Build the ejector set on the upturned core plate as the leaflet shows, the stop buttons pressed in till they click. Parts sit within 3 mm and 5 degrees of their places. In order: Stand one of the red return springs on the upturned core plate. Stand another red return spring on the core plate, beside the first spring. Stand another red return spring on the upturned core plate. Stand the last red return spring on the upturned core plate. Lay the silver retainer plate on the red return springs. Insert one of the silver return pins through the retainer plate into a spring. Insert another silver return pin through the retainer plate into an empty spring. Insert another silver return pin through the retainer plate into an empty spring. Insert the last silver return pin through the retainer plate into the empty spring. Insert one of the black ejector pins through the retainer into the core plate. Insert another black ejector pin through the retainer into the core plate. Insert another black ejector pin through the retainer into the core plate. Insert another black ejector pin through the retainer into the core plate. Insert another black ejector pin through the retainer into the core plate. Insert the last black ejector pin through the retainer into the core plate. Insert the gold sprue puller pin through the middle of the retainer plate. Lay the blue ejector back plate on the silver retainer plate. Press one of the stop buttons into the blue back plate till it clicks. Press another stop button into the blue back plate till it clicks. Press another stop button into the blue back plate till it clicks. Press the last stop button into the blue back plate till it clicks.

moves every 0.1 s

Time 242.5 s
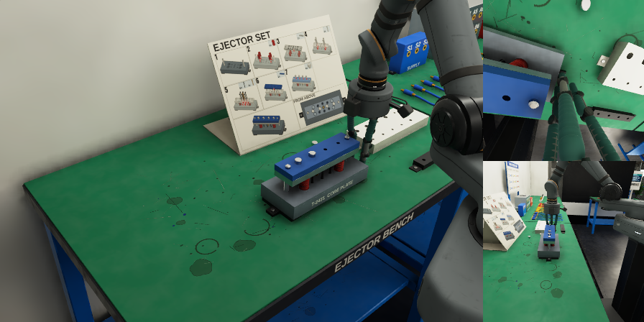C534 R573673506500600500485500599025e582550474

R500504499
hold
hold
R500500500500500500483
hold
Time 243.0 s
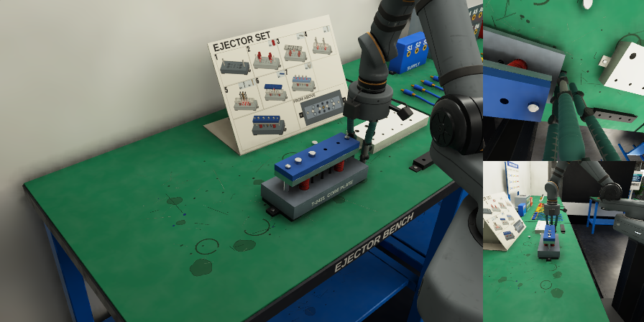C534 R573674506500600500486500599025e582551474

hold
hold
hold
hold
